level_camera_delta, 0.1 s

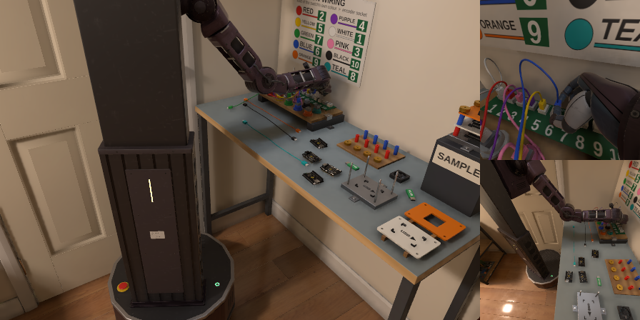R 318 569 1461, -32 76 56, 85 -3 53, 4, tips 16 27 90, 15 48 92, 5 38 53, -9 37 46, -19 35 43. Base. Camera 1446, 0 53 85, 100 -1 0

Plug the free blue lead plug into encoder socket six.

R498502504500500500496t501508497i502492496m500500500r500500500l500500500 B500500500
